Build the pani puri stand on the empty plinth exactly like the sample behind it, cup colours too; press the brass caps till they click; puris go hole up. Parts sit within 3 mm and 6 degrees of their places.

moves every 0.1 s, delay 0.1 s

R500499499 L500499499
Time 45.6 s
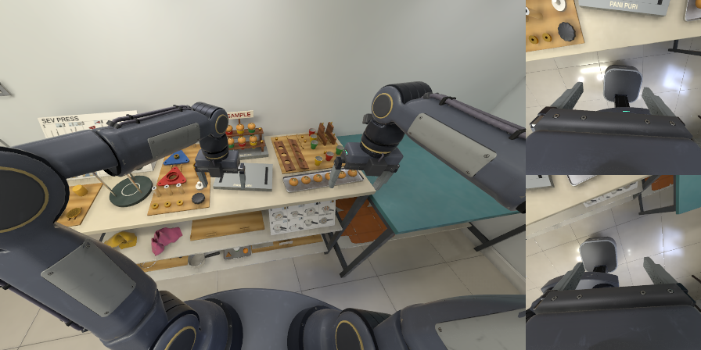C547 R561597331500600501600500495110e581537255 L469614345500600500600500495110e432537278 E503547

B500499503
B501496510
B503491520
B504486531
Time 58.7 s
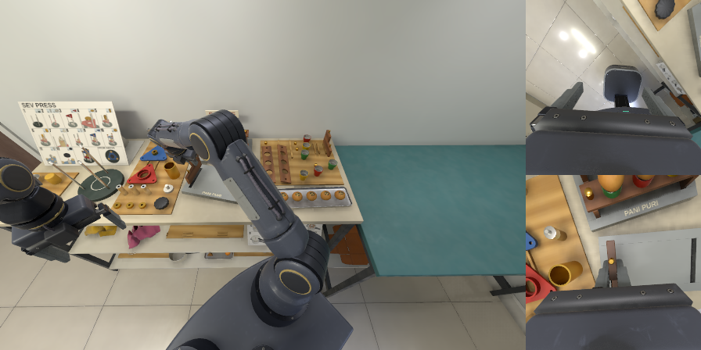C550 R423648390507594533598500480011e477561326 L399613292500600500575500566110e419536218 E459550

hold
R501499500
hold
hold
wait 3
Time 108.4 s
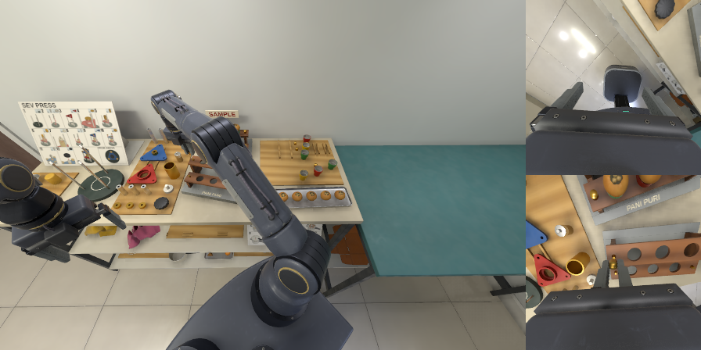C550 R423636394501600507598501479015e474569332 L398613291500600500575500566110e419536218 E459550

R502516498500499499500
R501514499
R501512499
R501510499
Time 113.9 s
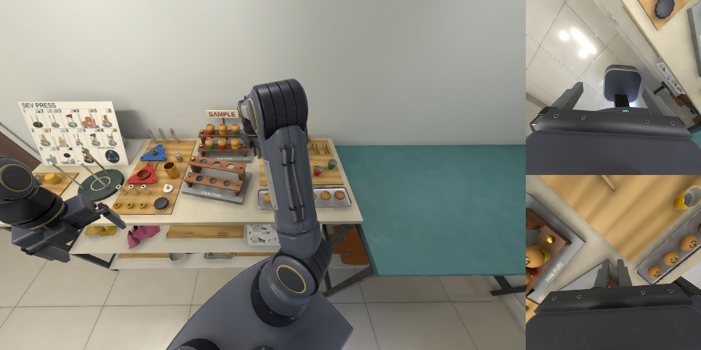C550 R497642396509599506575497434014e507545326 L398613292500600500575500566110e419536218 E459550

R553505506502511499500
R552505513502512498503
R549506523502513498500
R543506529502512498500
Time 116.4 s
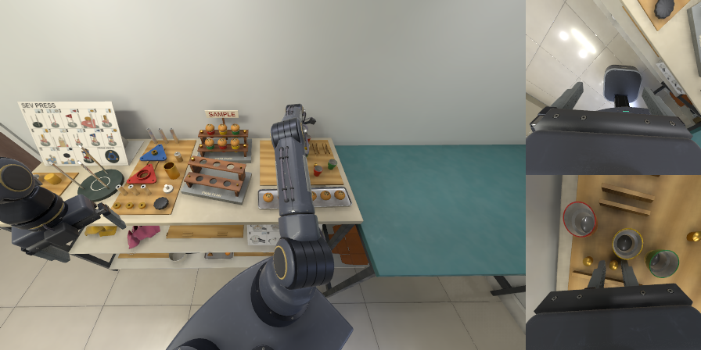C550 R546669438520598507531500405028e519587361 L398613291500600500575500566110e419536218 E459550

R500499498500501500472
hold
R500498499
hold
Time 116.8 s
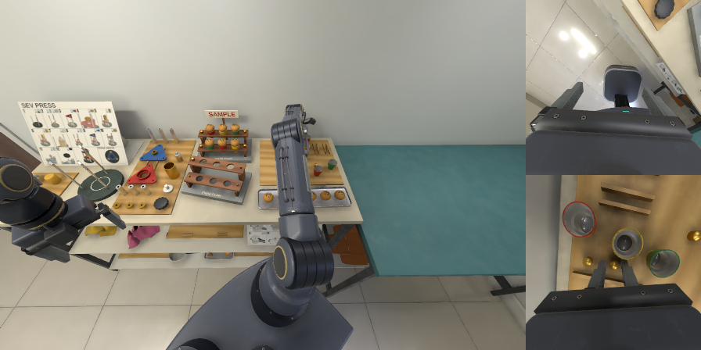C550 R546669438520598507531500405028e519588361 L398613291500600500575500566110e419536218 E459550

hold
hold
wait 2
R499484497
R498469494
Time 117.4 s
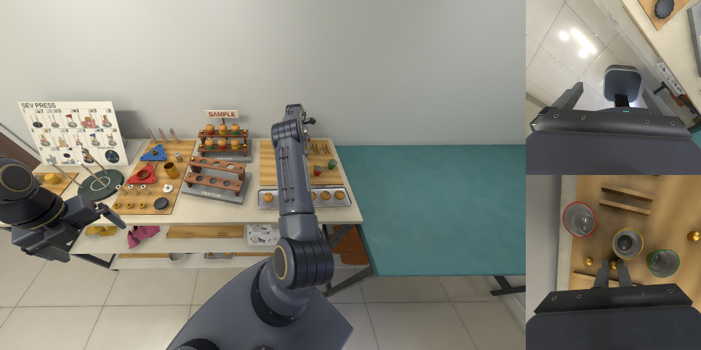C550 R546669438520598507531500405015e519588361 L398613291500600500575500566110e419536218 E459550

R494460484500498500500
R490459472500497499500
R486467461500496499500
R483479453500495500500
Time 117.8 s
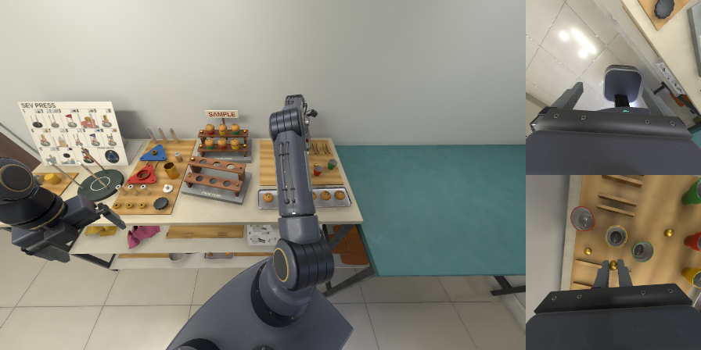C550 R542652429520598508534501406015e515567350 L398613291500600500575500566110e419536218 E459550

R482488450500495500500
R480491447499495500500
R478492448499495500500
R477492450499495500500
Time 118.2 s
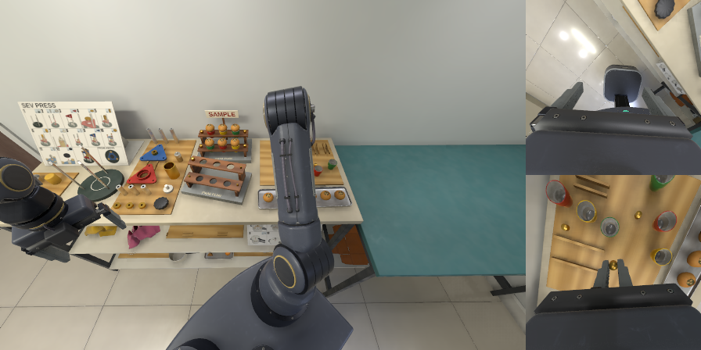C550 R535647411519598510540501409015e513553337 L398613292500600500575500566110e419536218 E459550

R471492454499495500500
R464492460499495500500
R457492469500495500500e490487474
R453492477500495500500
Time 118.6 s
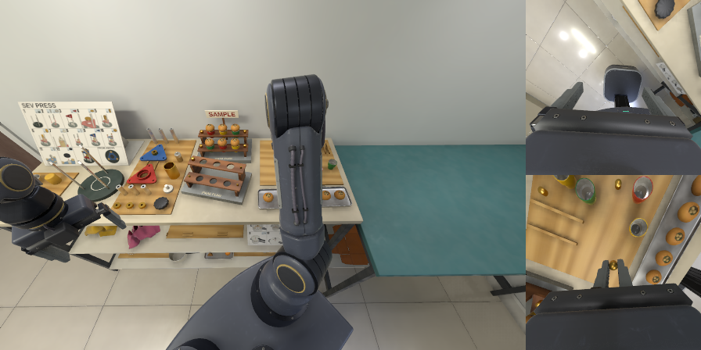C550 R520644390518598511549501413015e512540319 L398613292500600500575500566110e419536218 E459550

R449493485499495499500
R446493490499495500500
R446493494500495500500
R445492495500494500500
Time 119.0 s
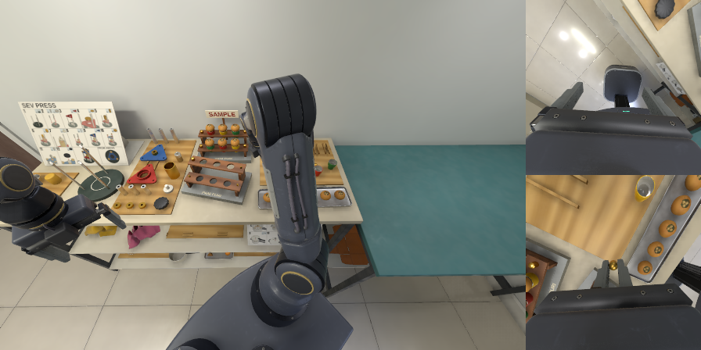C550 R501641384518598511554500416015e506540315 L398613292500600500575500566110e419536218 E459550

R447493495500495500500
R447493495500495501500
R447493496500495501500
R446493496500495501500
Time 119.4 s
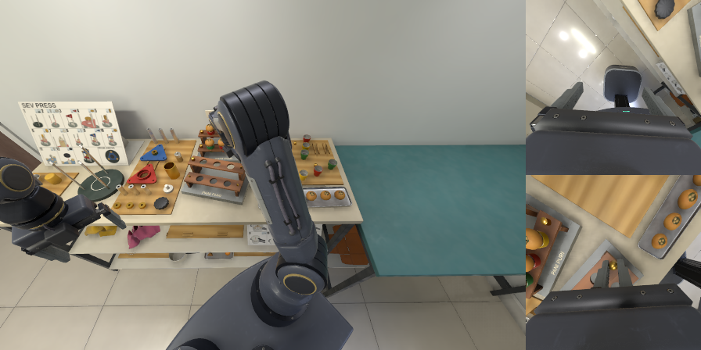C550 R477638382517598513561500421015e495542313 L398613292500600500575500566110e419536218 E459550

R447493495500495500500
R446493495500494500500
R447493496500495501500
R446494496500495501500
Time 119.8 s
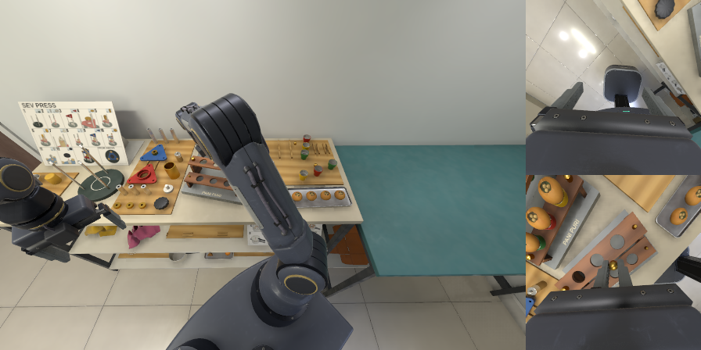C550 R453635381516598514567499426015e484547313 L398613292500600500575500566110e419536218 E459550

R446497496500495500500
R448502496501495500500
R456514496501495500500
R467525497500496501500
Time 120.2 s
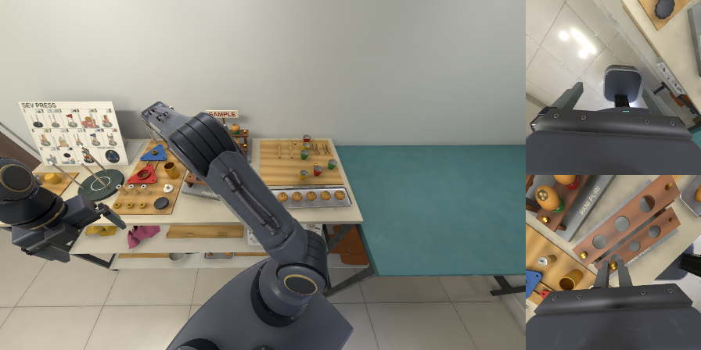C550 R429634379515598515572500431015e472557314 L398613292500600500575500566110e419536218 E459550

R482527499
R494521500
R499511499
R501503499
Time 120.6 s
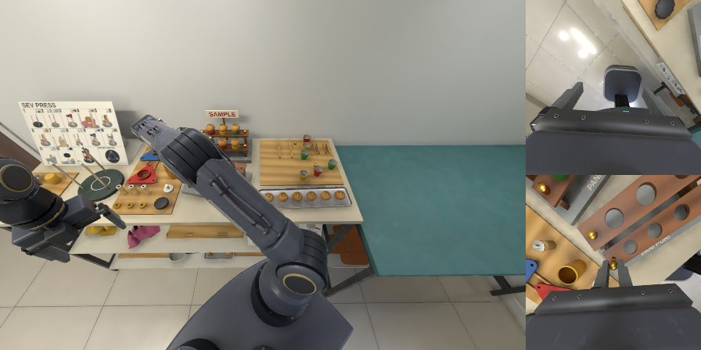C550 R419645378514598516575500433015e465565316 L398613292500600500575500566110e419536218 E459550

hold
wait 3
R502499500
hold
R502499500
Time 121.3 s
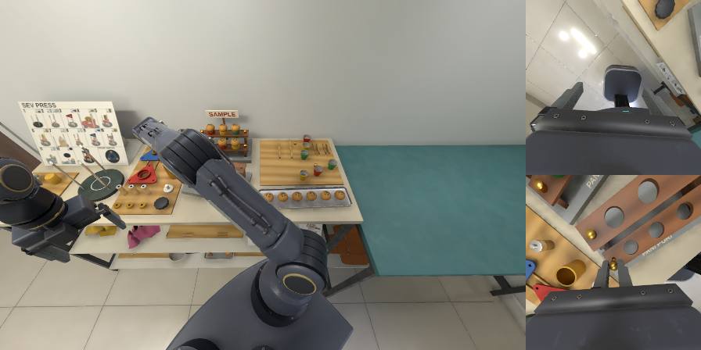C550 R419646378514598516575500433015e465566316 L398613292500600500575500566110e419536218 E459550

hold
hold
R501500500
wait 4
R501506499
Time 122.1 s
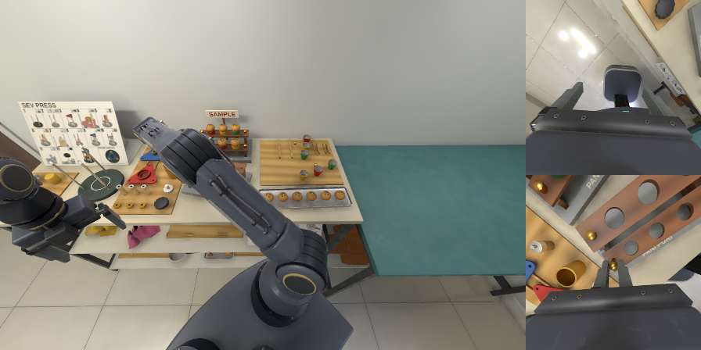C550 R420646379514598516574500433015e465566316 L398613292500600500575500566110e419536218 E459550

R501514499
R502515499
R502512500
R501510500
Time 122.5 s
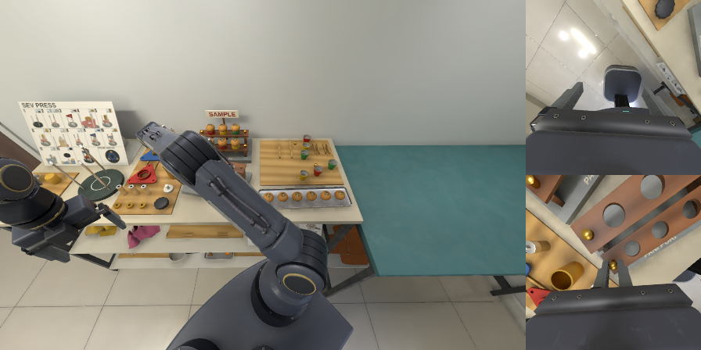C550 R420651378514598516574500433015e464567317 L398613292500600500575500566110e419536218 E459550

R501509499
R501506499
hold
hold
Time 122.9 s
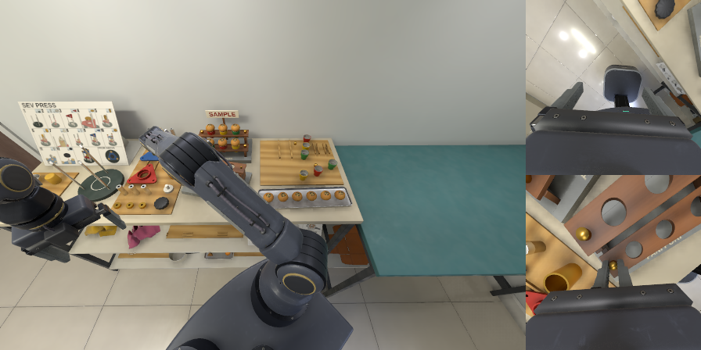C550 R420654379514598516574500433015e463569317 L398613292500600500575500566110e419536218 E459550

R501501500499500500510
R501501500499500500509
hold
R501500499
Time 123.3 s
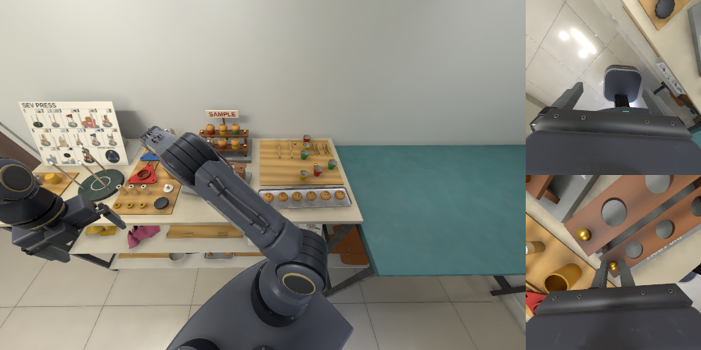C550 R420655379514598515574500433025e463569318 L398613292500600500575500566110e419536218 E459550

R501496499498500502500
R501492499494500506500
R501489499491500509500
R501490499490500509500
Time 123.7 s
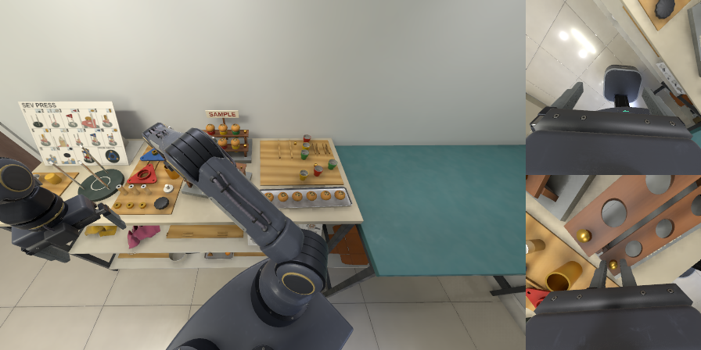C550 R420653379509599509574500433024e465568319 L398613292500600500575500566110e419536218 E459550

R501492500492500507500
hold
R500498499499500501500
hold
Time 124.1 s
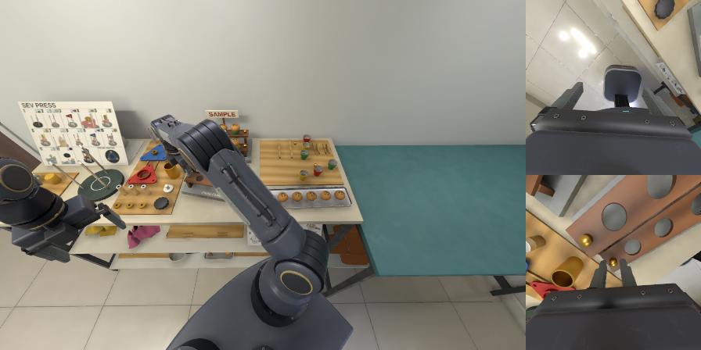C550 R420650379501600500574500433024e470566324 L398613291500600500575500566110e419536218 E459550

R501499499500500500476
hold
hold
hold
hold
